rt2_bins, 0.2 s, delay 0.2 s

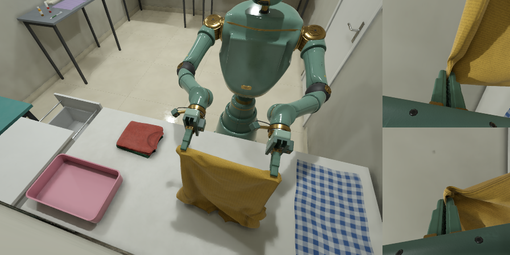R 785 -145 410, 98 2 -20, -20 1 -98, 3. L 787 142 407, 98 1 -21, -21 0 -98, 3. Base. Camera 1112 9 964, -58 -23 -78, -32 95 -3

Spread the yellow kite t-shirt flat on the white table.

0 114 128 112 128 133 128 253 114 128 112 128 135 128 249 128 128 128
